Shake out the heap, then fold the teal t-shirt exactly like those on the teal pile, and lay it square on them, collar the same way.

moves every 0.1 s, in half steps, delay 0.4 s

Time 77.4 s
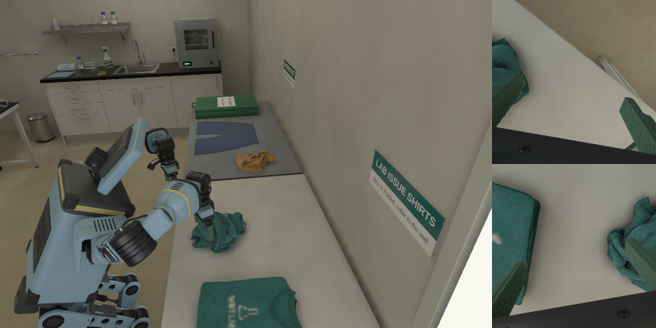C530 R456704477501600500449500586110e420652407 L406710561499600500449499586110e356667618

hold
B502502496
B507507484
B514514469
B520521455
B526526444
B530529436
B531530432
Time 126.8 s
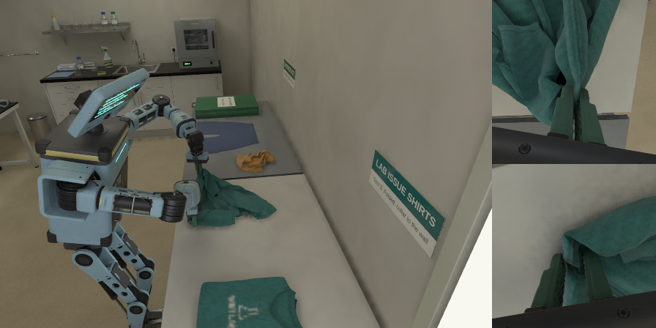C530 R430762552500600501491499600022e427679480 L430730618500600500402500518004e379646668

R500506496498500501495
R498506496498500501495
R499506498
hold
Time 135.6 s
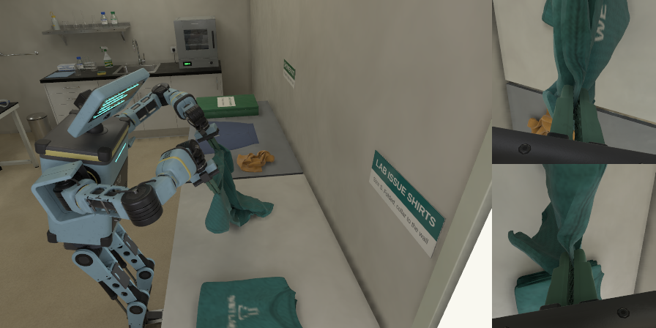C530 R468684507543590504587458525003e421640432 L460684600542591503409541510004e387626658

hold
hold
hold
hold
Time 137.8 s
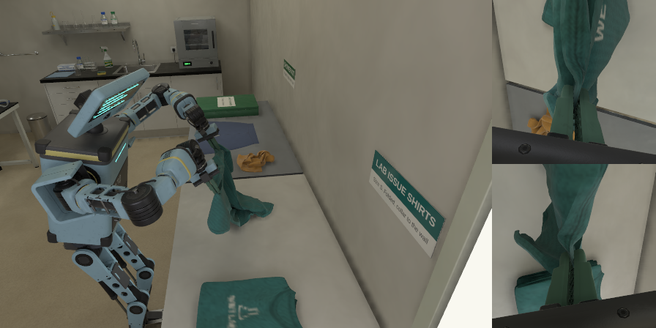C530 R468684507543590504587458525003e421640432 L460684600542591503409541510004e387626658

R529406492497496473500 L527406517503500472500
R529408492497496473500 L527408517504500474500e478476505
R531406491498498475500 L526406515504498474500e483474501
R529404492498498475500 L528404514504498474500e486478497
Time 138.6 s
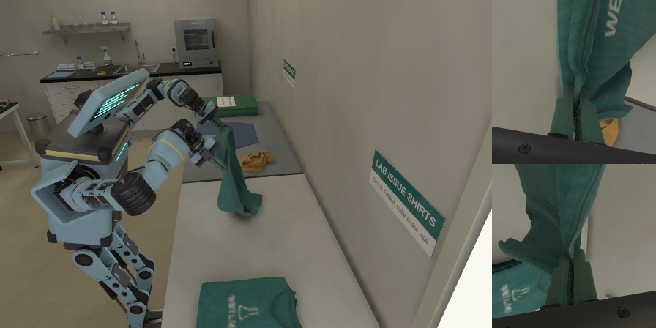C530 R478652505567574506569434529003e418629431 L470652604568573505427567512004e381619659

R527404497501502476500 L524404510504498474500e493478490
R525404498501502476500 L524404510504498474500
R523402499501502476500e490470513 L523402508503496477500
R523402499501502476500e490466517 L522402510503496477500
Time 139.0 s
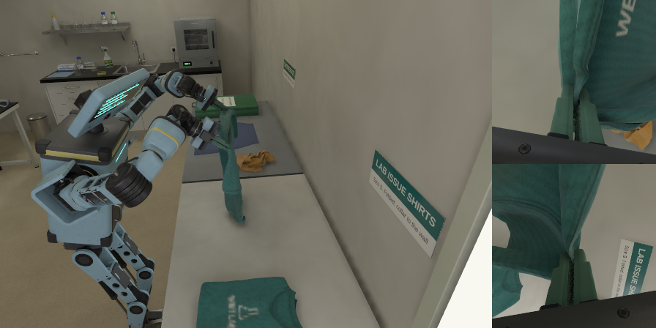C530 R484631505581559508555421529003e416622432 L475631605581559506441580513004e379614657

R523400497500502474500e493472518 L521402508504498474500
R523406499501502476500e495476519 L522404510502498475500
R523400497501502476500e492472521 L519396509502498475500
R521404498500502478500e495478524 L519406509504498479500
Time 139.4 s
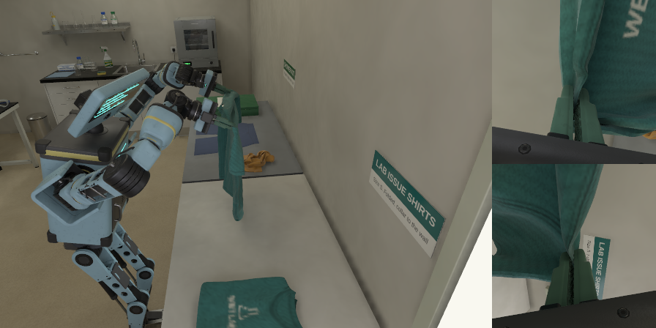C530 R489609506590544509540412527003e414616435 L480609605590544507456589514004e379610654

R519410498500502478500e495478524 L517412508502498480500
R516424497501502482500e496482521 L515424509503498481500
R512442497501502487500e494482518 L510440509503496486500
R509456496500502489500 L508456508502496488500
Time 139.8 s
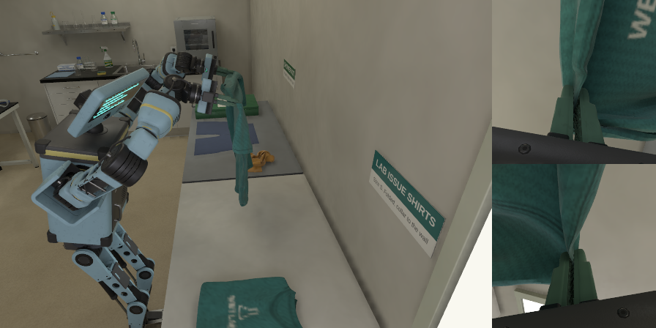C530 R494588506596527509524407526003e413610440 L485588605596527507472595516004e380605650

R507476495 L505476507
hold
R503500497499502498500
hold
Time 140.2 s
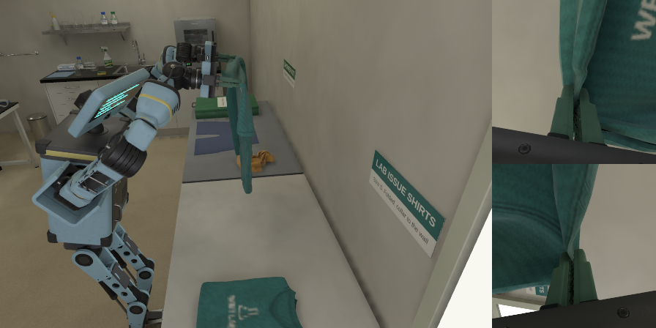C530 R496573506598516509513404525003e412605445 L488573605598516508483597517004e381601645

hold
hold
hold
hold
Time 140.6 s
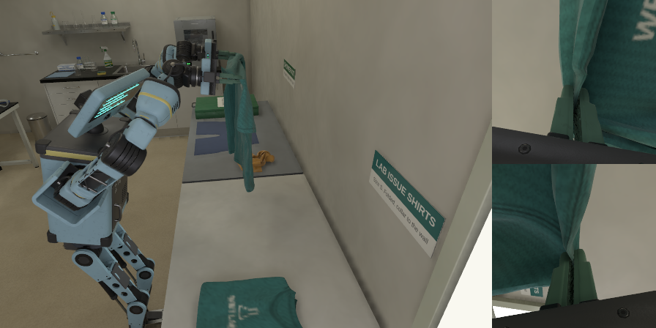C530 R497571506599514509511404525003e411605445 L488571605599514508485597517004e381601644

R536544498 L533544512
R558588499 L558588514
R523612497e516546465 L523612512
R459590491 L457592505
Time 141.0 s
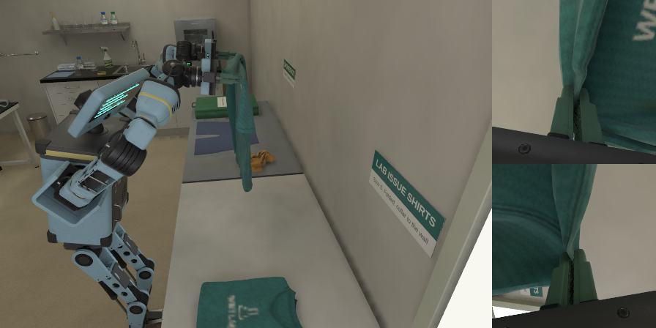C530 R497571506599514509511404525003e411605445 L488571605599514508485597517004e381601644

R418510487 L414510502
R421434488 L418432500e459470506
R484402494 L482402503e491456469
R555420501 L555420511e529468446
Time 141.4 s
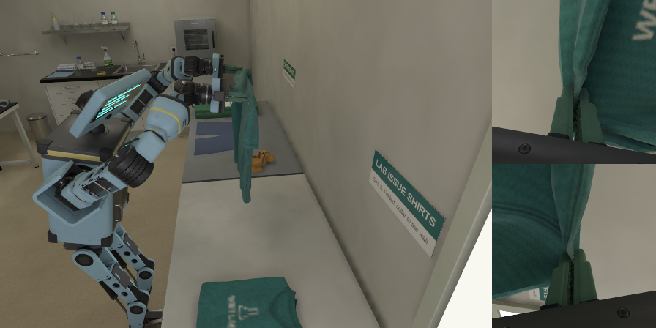C530 R502589507599514509512404526003e415612442 L494589606599514508485597517004e384607648

R591496505 L593496515e542498460
R580566503 L581566516
R516598496e516542467 L514598512
R446582490 L443582505
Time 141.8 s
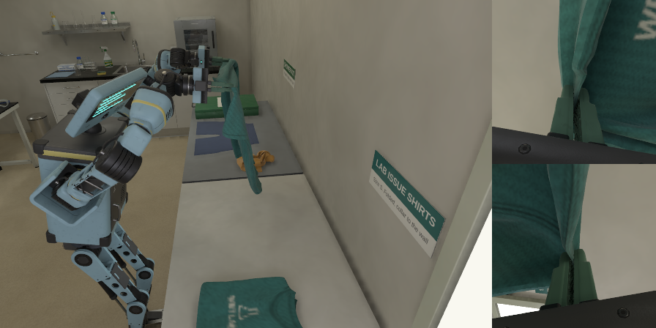C530 R491575506599513509510404525003e411607439 L483575605599513508486597517004e378603650

R416510486 L411510501e454500539
R427434487 L424434500
R489402494 L486404504
R553420501 L552420510
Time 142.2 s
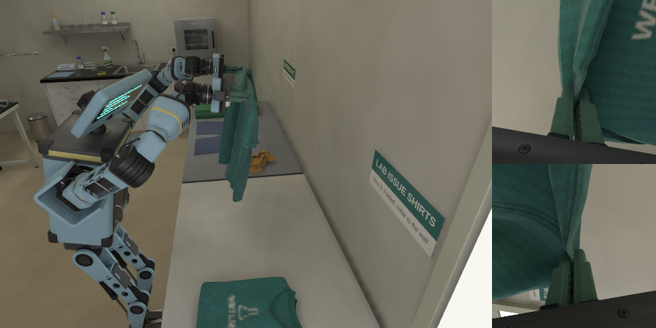C530 R502589507599514509512404526003e415612442 L493589606599514508485597517004e384607648

R555450501 L555448511
R523482497 L522482510
hold
hold
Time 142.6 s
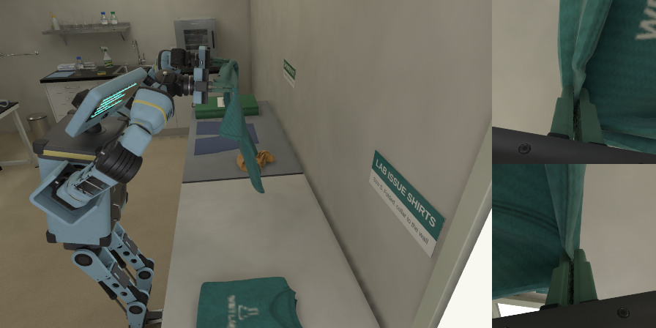C530 R492575506599513509511404525003e411608439 L483576605599514508485597517004e378603650

hold
hold
hold
hold
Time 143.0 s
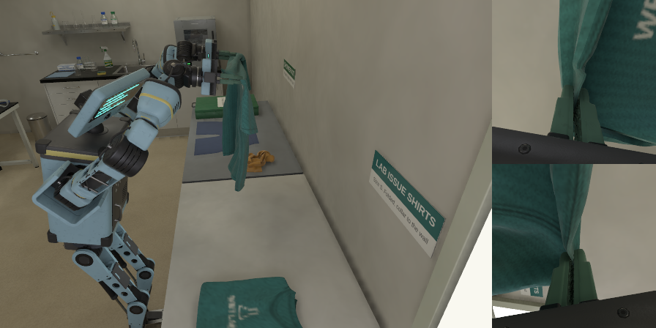C530 R497571506599514509511404526003e412605446 L488571605599514508485597517004e382601644

hold
hold
hold
hold
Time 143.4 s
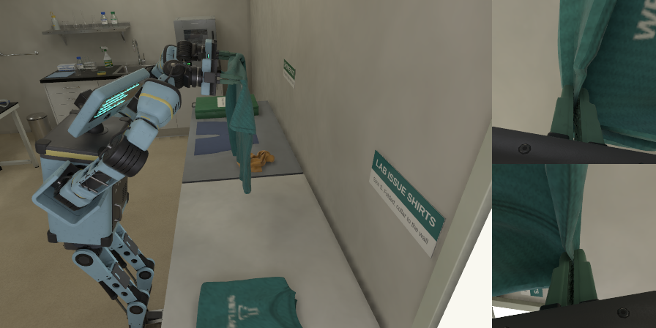C530 R497571506599514509511404526003e412605445 L489571605599514508485597517004e382601644

hold
hold
hold
hold
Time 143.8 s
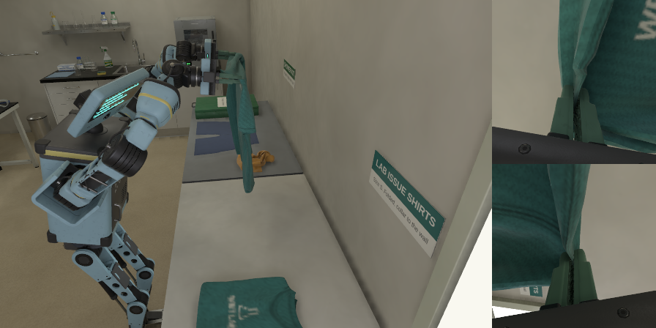C530 R497571506599514509511404526003e412605445 L488571605599514508485597517004e382601644

hold
hold
hold
hold
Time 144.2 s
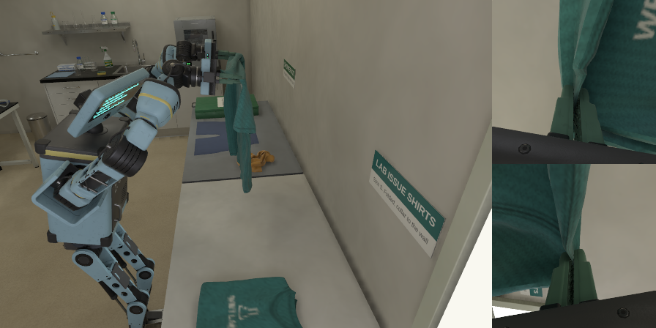C530 R497571506599514509511404526003e412605445 L488571605599514508485597517004e382601644

hold
hold
hold
hold
